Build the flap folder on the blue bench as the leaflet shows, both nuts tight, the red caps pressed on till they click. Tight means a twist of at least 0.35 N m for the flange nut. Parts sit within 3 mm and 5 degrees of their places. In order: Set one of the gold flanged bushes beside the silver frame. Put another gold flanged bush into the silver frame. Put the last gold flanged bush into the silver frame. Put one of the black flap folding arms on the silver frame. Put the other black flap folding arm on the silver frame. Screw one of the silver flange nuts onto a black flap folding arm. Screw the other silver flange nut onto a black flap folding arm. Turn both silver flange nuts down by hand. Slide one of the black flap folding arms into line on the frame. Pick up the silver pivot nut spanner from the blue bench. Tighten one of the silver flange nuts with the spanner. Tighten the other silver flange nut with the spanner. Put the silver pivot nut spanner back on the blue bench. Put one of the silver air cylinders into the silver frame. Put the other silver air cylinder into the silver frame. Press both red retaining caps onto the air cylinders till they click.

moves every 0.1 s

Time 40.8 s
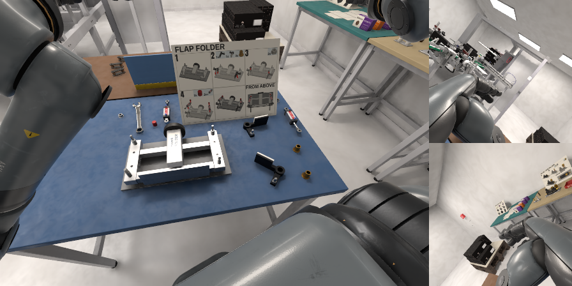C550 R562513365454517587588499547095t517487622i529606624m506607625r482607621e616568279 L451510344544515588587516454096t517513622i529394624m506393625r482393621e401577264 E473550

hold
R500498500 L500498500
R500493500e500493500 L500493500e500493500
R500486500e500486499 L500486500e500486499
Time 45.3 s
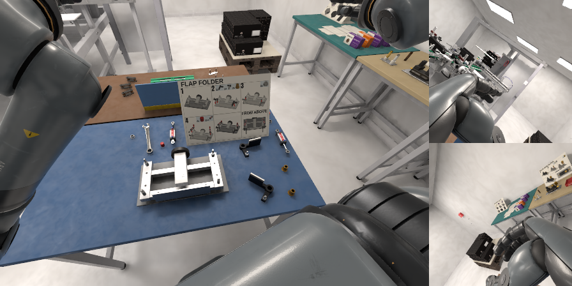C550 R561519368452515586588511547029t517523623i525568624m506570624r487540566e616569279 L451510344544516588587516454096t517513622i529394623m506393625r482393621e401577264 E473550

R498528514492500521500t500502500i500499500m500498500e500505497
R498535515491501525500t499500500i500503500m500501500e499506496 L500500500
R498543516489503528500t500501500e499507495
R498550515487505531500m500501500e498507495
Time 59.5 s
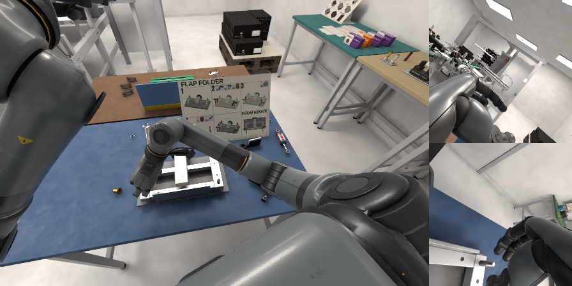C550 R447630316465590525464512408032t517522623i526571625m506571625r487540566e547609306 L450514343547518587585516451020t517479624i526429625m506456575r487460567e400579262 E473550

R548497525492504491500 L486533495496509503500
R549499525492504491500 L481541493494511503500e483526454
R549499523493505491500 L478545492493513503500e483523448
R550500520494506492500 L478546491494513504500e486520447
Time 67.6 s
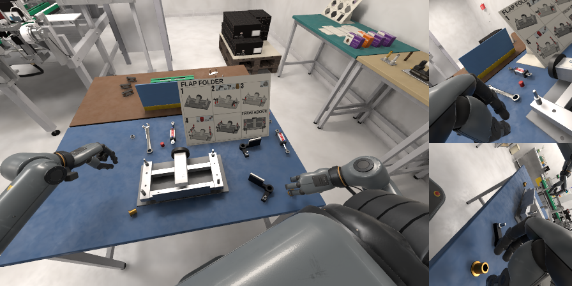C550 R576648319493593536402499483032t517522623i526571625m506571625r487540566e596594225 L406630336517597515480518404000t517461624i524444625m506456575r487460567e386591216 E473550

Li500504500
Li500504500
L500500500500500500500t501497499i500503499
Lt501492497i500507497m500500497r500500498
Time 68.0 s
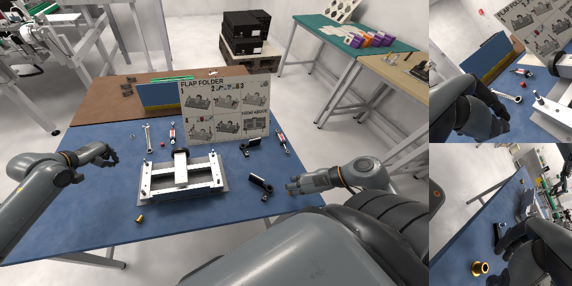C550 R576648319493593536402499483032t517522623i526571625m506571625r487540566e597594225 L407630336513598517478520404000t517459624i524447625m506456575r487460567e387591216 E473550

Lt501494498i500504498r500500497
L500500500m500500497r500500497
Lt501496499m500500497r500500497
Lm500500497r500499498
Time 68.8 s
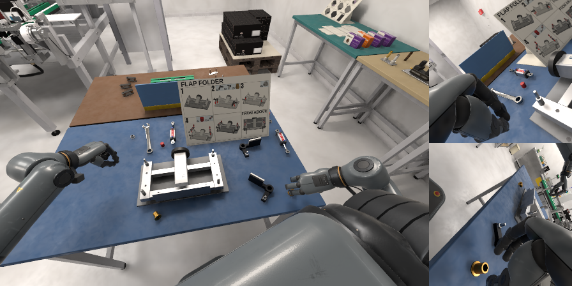C550 R576648319493593536402499483032t517522623i526571625m506571625r487540566e596594225 L407630336513598517478520404000t516458623i524447625m506456569r487459561e387591216 E473550

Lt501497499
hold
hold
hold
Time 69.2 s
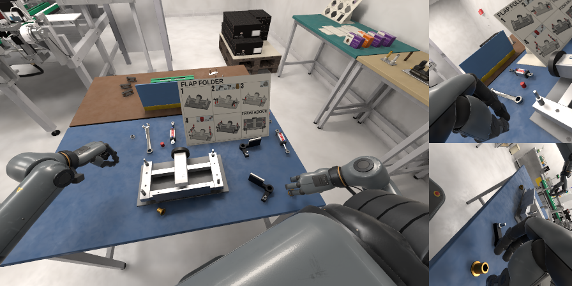C550 R576648319493593536402499483032t517522623i526571625m506571625r487540566e596594225 L407630336513598517478520404000t516458623i524447625m506456569r487459561e387591216 E473550

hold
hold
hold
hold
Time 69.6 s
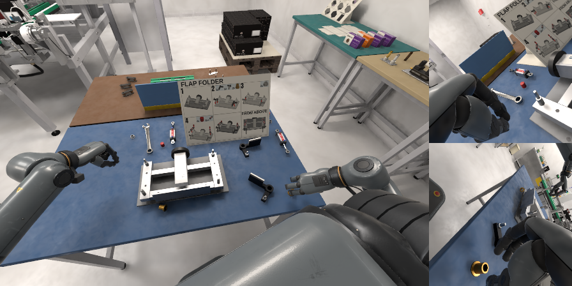C550 R576648319493593536402499483032t517522623i526571625m506571625r487540566e596594225 L407630336513598517478520404000t516458623i524447625m506456569r487459561e387591216 E473550

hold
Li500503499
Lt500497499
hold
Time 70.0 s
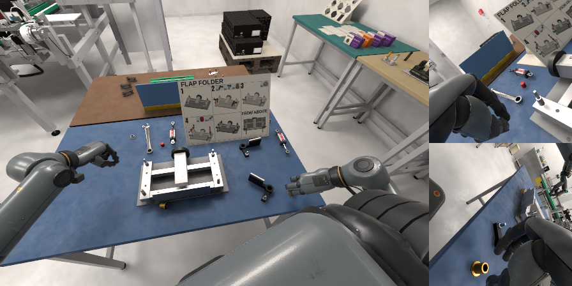C550 R576648319493593536402499483032t517522623i526571625m506571625r487540566e596594225 L407630336513598517478520404000t516458623i524447625m506456569r487459561e387591216 E473550

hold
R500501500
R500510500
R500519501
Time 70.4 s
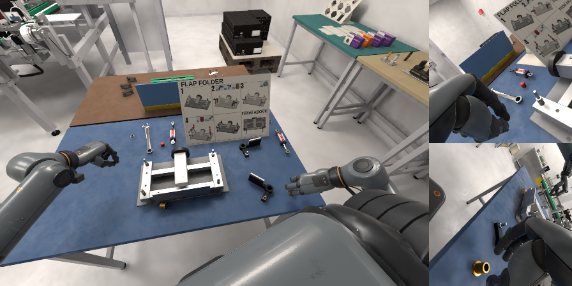C550 R576650319493593536402499483032t517522623i526571625m506571625r487540566e596594225 L407630336513598517478520404000t516458623i524447625m506456569r487459561e387591216 E473550

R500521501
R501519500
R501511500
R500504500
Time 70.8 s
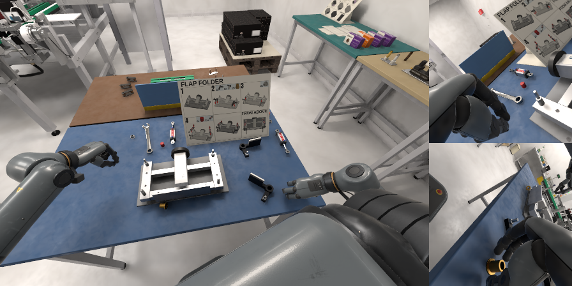C550 R576657319493593536402499483032t517522623i526571625m506571625r487540566e595596226 L407630336513598517478520404000t516458623i524447625m506456569r487459561e387591216 E473550

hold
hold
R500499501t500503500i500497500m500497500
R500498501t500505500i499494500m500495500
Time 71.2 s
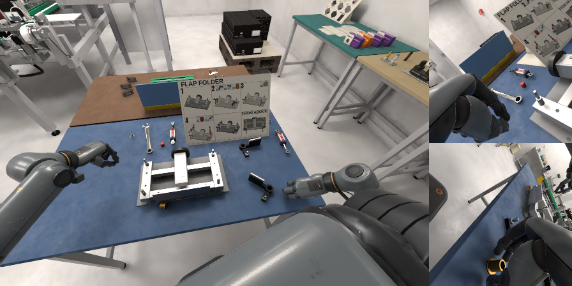C550 R576657319493593536402499483028t517524623i526569625m506569625r487540566e595596226 L407630336513598517478520404000t516458623i524447625m506456569r487459561e387591216 E473550

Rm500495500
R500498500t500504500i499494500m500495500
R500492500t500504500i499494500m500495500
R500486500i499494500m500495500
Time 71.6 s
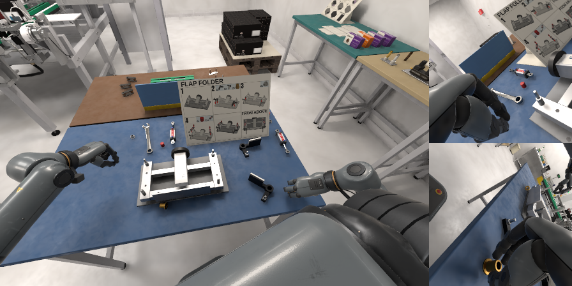C550 R577655319493593537401499483016t517529624i525562625m506563625r487540566e595596226 L407630336513598517478520404000t516458623i524447625m506456569r487459561e387591216 E473550

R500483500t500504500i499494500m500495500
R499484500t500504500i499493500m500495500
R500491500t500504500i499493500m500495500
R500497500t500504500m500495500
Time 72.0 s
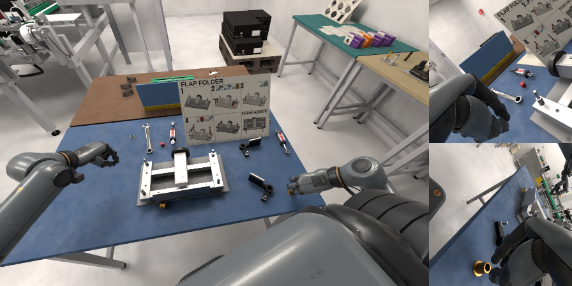C550 R576650319493593536402499483006t517533624i524555625m506557625r487540566e597594225 L407630336513598517478520404000t516458623i524447625m506456569r487459561e387591216 E473550

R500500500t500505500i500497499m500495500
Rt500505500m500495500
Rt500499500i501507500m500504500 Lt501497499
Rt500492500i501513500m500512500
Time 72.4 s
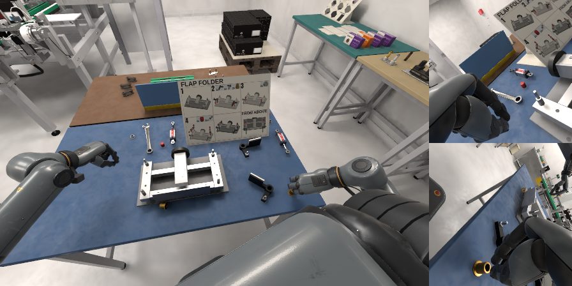C550 R576650319493593536402499483002t517536624i524555625m506555625r487540566e597594225 L407630336513598517478520404000t516458623i524447625m506456569r487459561e387591216 E473550

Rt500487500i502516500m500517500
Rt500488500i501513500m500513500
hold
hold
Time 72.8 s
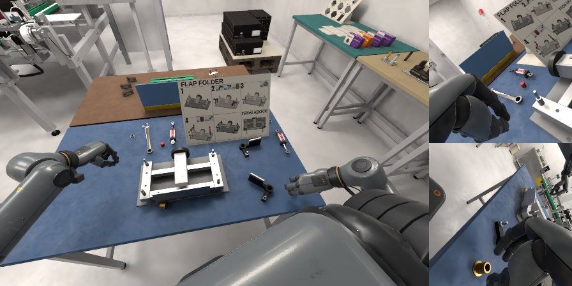C550 R576650319493593536402499483029t517524624i526570625m506570625r487540566e597594225 L407630336513598517478520404000t516458623i524447625m506456569r487459561e387591216 E473550

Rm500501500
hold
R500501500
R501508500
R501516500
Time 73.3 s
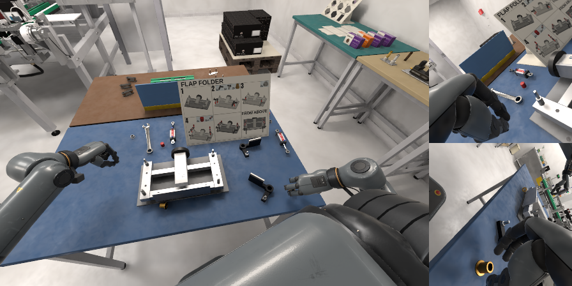C550 R577651319493593536402499483031t517523624i526571625m506571625r487540566e597594226 L407630336513598517478520404000t516458623i524447625m506456569r487459561e387591216 E473550

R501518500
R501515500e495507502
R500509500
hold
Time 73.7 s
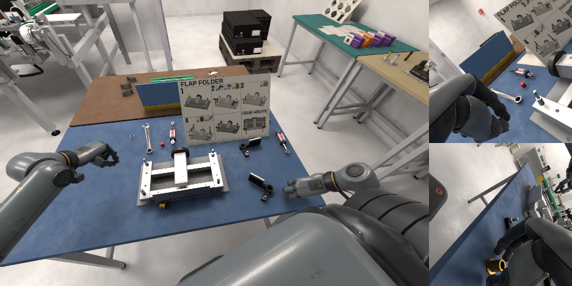C550 R577657319493593536402499483031t517523624i526571625m506571625r487540566e595597226 L407630336513598517478520404000t516458623i524447625m506456569r487459561e387591216 E473550

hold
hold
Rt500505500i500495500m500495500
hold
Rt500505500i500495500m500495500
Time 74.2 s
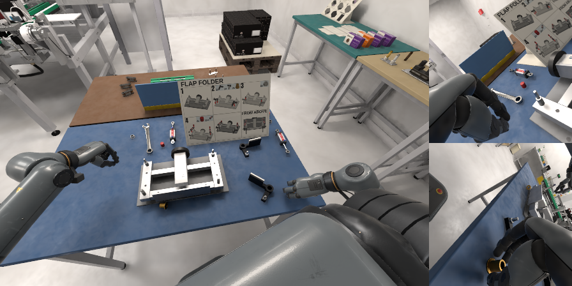C550 R577657319493593536402499483022t517527624i525566625m506567625r487540566e595597226 L407629336513598517478520404000t516458623i524447625m506456569r487459561e387591216 E473550

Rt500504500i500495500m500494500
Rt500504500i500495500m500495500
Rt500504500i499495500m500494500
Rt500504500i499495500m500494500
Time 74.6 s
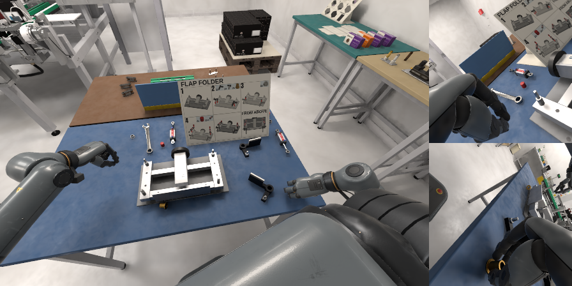C550 R577657319493593536402499483012t517531624i525561625m506561625r487540566e595597226 L407629336513598517478520404000t516458623i524447625m506456569r487459561e387591216 E473550

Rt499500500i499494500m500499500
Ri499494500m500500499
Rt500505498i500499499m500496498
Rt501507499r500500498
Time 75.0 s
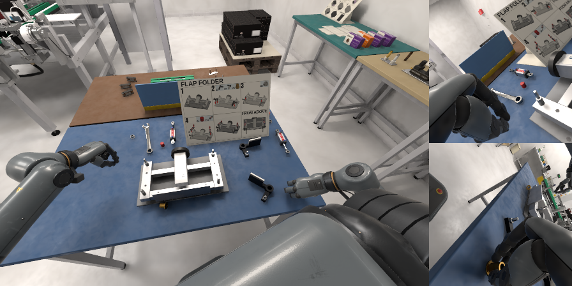C550 R577657319493593536402499483011t517531624i524557625m506559625r487540566e595597226 L407629336513598517478520404000t516458623i524447625m506456569r487459561e387591216 E473550

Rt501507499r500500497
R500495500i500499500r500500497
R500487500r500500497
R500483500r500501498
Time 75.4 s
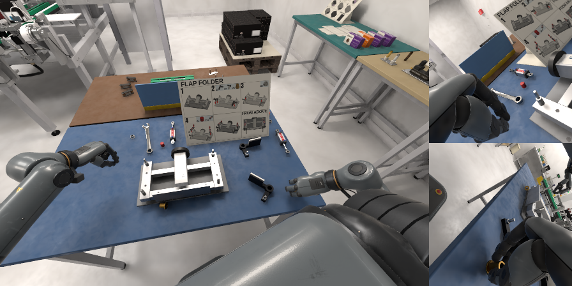C550 R577655319493593537401499483010t517532624i524558625m506560625r487540563e596596226 L407629336513598517478520404000t516458623i524447625m506456569r487459561e387591216 E473550

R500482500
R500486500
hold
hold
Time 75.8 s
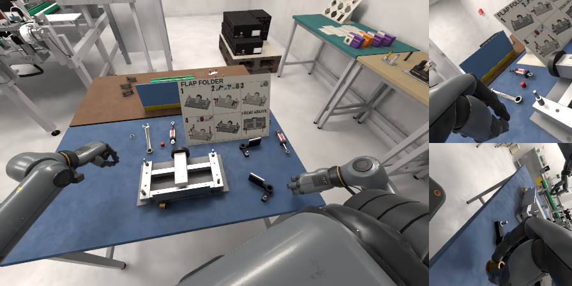C550 R577649319493593536402499483010t517532624i524558625m506560625r487541562e597594225 L407629336513598517478520404000t516458623i524447625m506456569r487459561e387591216 E473550

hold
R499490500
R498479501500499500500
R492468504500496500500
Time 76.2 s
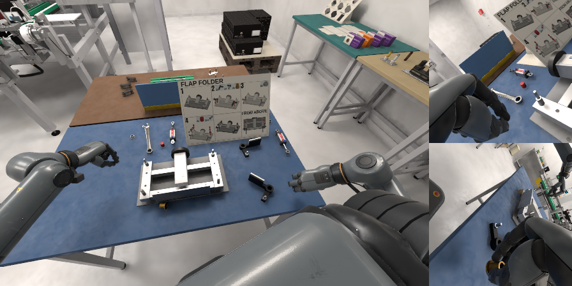C550 R576645320493593536402499482010t517532624i524558625m506560625r487541562e598593225 L407629336513598517478520404000t516458623i524447625m506456569r487459561e387591216 E473550

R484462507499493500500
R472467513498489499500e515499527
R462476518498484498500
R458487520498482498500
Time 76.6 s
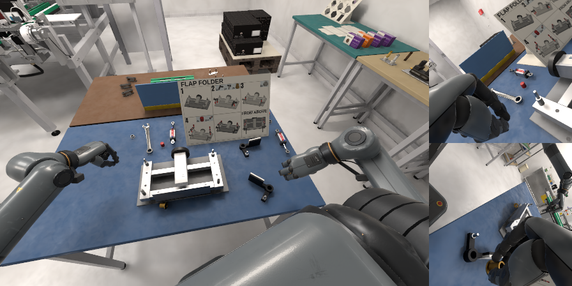C550 R565631325489594533406501466010t517532624i524558625m506560625r487541562e604592237 L407629337513598517478520404000t516458623i524447625m506456569r487459561e387591216 E473550

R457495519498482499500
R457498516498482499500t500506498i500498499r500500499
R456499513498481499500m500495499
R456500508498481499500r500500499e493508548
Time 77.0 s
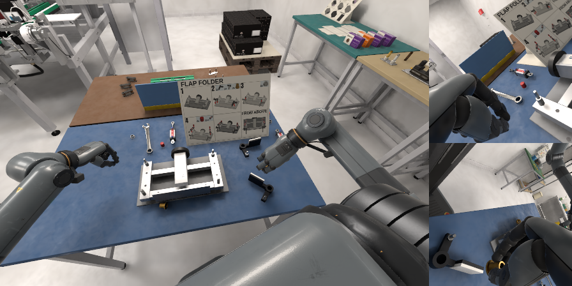C550 R544630332482595525421501438010t517532624i524558624m506560626r487541561e607594259 L407629336513598517478520404000t516458623i524447625m506456569r487459561e387591216 E473550

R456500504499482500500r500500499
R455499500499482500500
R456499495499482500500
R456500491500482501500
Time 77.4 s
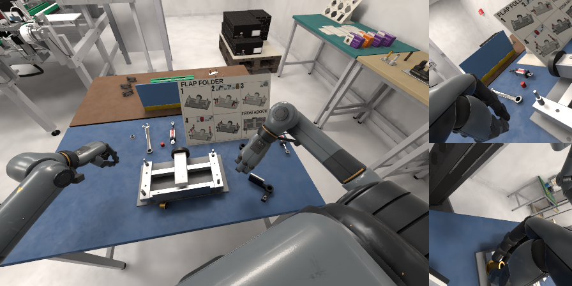C550 R527630331478596518438501421010t517532624i524557624m506559626r487541560e601597278 L407630336513598517478520404000t516458623i524447625m506456569r487459561e387591216 E473550

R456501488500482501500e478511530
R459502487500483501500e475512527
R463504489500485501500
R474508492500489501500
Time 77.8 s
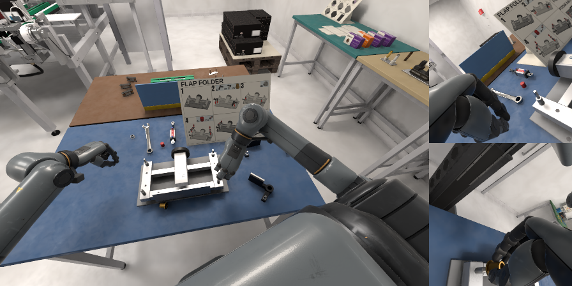C550 R507632325473595512463501407010t517532624i524557624m506559626r487541560e592601290 L407630336513598517478520404000t516458623i524447625m506456569r487459561e387591216 E473550

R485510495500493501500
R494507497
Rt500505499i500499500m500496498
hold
